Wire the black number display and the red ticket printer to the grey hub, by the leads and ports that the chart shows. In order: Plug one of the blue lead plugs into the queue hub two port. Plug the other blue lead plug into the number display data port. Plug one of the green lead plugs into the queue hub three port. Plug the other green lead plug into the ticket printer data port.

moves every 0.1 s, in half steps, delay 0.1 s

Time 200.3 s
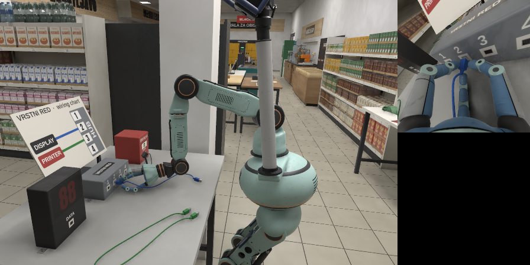C516 R423634526406521474507589546022t500481646i516509647m482509646e489535549

R504500498
Rm502500501
hold
Rt500505500i495497500m505497500
R499500498500498500500
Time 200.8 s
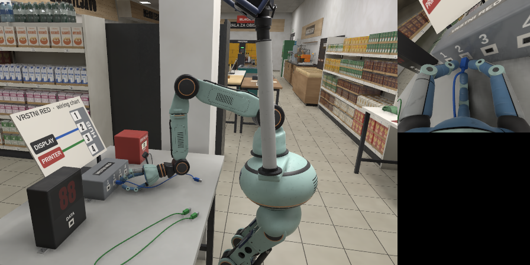C516 R424634526406520474506589546021t500481646i516509647m484510647e489535548

R499500498500496500500t500505500i495497499m505497499
R500500500500496500500t500505500i495497500m501499500
R500500500t500505500i499499500
Rt500501499i498499499m502499499
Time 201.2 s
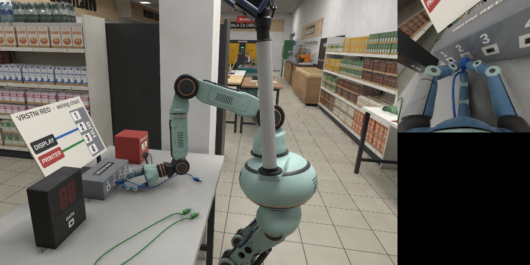C516 R424634525406521472506589546011t500487647i511507647m488507647e489535549

Rt500505497i492495496m509495496
R499500498t500509495i487492492m514492492
R499498498t500511495i484491491m516491491
R496498500i485492491
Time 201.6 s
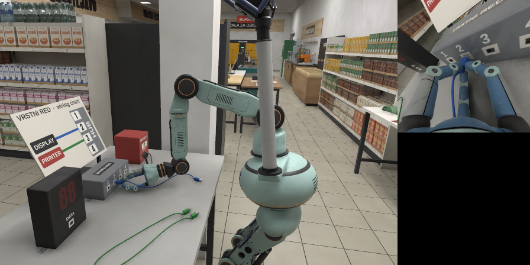C516 R423634525406520471505589546007t500489646i510505647m489506647e489535549

R492500502t500508496i488493493m513493493
R488500504t500507497i489494494m512493494
R484500504t500508496i488493493m513493493
R481500506t500506497i490494494m511494494
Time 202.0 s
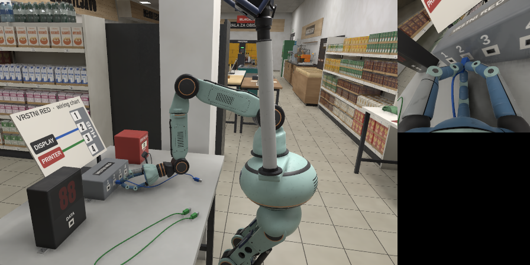C516 R423634525406520471505589546006t500490645i509505646m489506647e489535550

R479500507t500504499i493496497m509495496
R479500507
R481502508
R483500507t500505498i493495496
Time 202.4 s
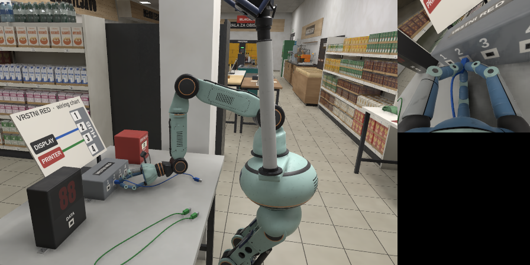C516 R422633526407521471505589546006t500490646i509505646m489506647e489535550

Rt500507497i493495496m512494494
Rt500508496i493495496m514493493
R486500503500502500500t500509495i492495495m515493492
Rt500510495i492494495m516492492
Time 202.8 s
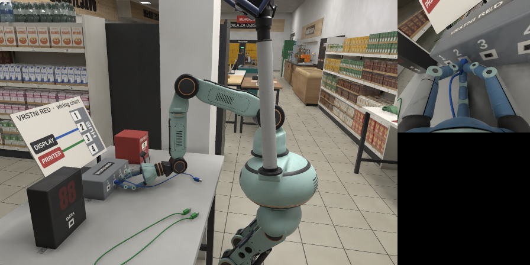C516 R421634527407521471506589546006t500489647i505504645m486506648e489535551

Rt500511495i491494494m517492491
R488498502t500511494i490493493m518491490
R492498502
R496498500
R500500500
R503500501
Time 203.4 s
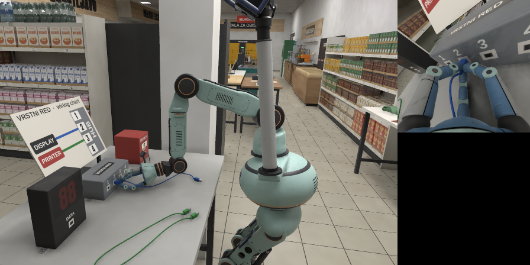C516 R421634527407521471506589546006t500489646i505504645m487506647e489535551

hold
hold
R503498501499500494500t500510495i492495494m516492491
R506496503499498485500t500502498i500500498m507497495
